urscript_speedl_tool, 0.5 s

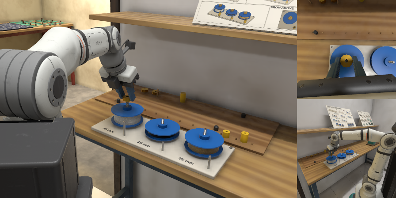R -61 336 837, 23 88 41, 88 -1 -48, 31. Base. Camera 438, 1 38 92, 100 -3 0

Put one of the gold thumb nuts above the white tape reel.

speedl(in_tool([-0.006, 0.000, 0.011, 0.00, 0.00, 0.00]), a=5)
rq_move(209)
set_base([0.000, 0.000, 0.000])
